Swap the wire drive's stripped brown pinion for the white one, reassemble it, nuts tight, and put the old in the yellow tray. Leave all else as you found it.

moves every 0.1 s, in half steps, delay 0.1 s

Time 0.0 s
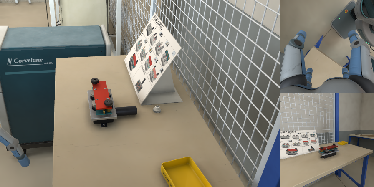C533 R414629376500600500487500599161t500407658i593500658m500593658r407500658e343572370

hold
R500494500
R500480500e500482500
R500466500e500464500
R500458500e500454500
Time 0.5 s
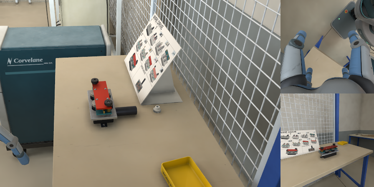C533 R414626376500600500487500599161t500407658i593500658m500593658r407500658e343571370

R500462500e500460500
R500476500e500474500
hold
hold
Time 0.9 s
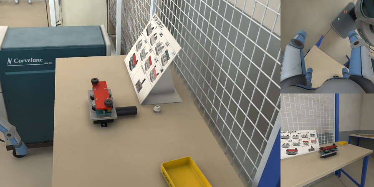C533 R414619376500600500487500599161t500407658i593500658m500593658r407500658e343563370

hold
hold
B500500501
B502500508
B505500520
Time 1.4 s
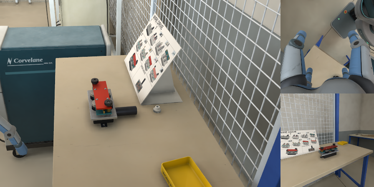C533 R414620376500600500487500599161t500407658i593500658m500593658r407500658e343563370

B508500535
B511500549
R499498503 B513501559
B515501566
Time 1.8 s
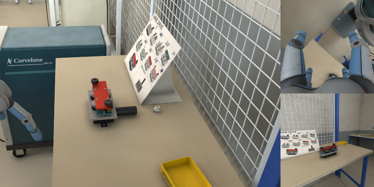C533 R420620389500600500475500597161t500407658i593500658m500593658r407500658e349563373

B516501570
R501500502 B517501572
B516501571
B515501566
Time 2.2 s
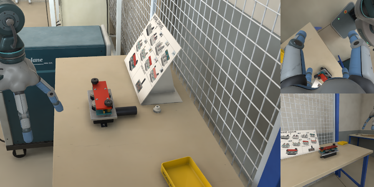C533 R428620414500600500455500589161t500407658i593500658m500593658r407500658e362563383

B514501558
B512501547
B508500535
B505500521
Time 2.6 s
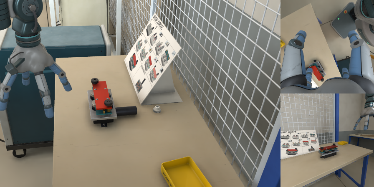C533 R430620435500600500441500580161t500407658i593500658m500593658r407500658e371563394

R500500496 B503500508
B509500499
B522500493
B536500490
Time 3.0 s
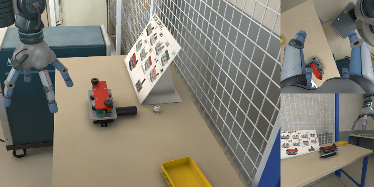C533 R432619438500600500439500579161t500407658i593500658m500593658r407500658e373563397

B547500487
B554499485
B558499483
B558499485
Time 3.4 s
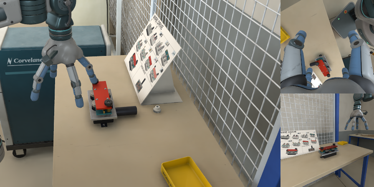C533 R447619446500600500442500581161t500407658i593500658m500593658r407500658e388563407

B553499487
B544500489
B532500493
B518500495
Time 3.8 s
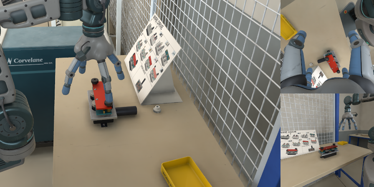C533 R469620456500600500445500584161t500407658i593500658m500593658r407500658e407563418

hold
hold
hold
hold
